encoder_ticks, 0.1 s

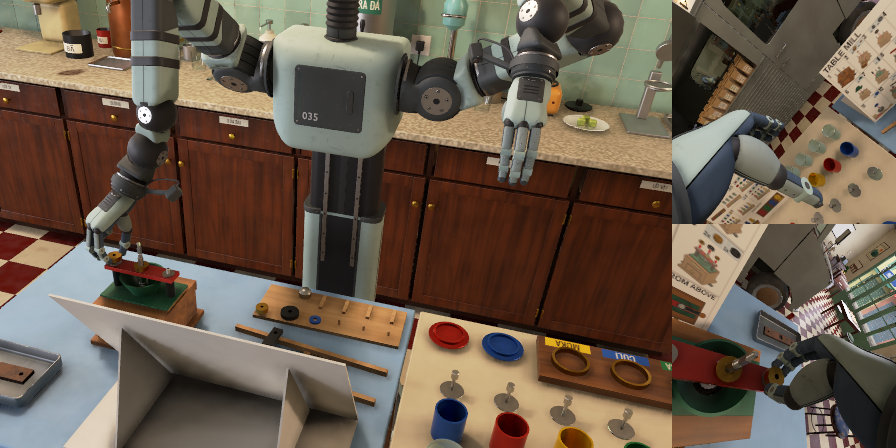R joints 137 11 0 126 23 23 24, 464 -305 162, -1 0 -100, 86 -51 -1, 17, tips 12 24 104, 21 54 105, 6 53 105, -8 36 47. L joints 170 61 47 110 79 -17 -47, 438 343 445, 0 0 -100, -100 0 0, 81, tips 13 10 103, 18 -89 104, 3 -89 105, -11 -90 102. Torso joints 814. Base. Camera 1241 282 776, -84 -19 -51, -25 97 6
3608,2174,2054,3478,2306,2313,2318,17,12,24,104,21,54,105,6,53,105,-8,36,47,3980,2741,2582,3302,2951,1859,1516,81,13,10,103,18,-89,104,3,-89,105,-11,-90,102,814,0,0,2048

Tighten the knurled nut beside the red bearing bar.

3565,2078,2125,3416,2472,2138,2668,2,16,43,98,19,46,102,5,45,102,-8,36,47,3981,2742,2582,3302,2951,1859,1516,81,13,10,103,18,-89,104,3,-89,105,-11,-90,102,814,0,0,2048
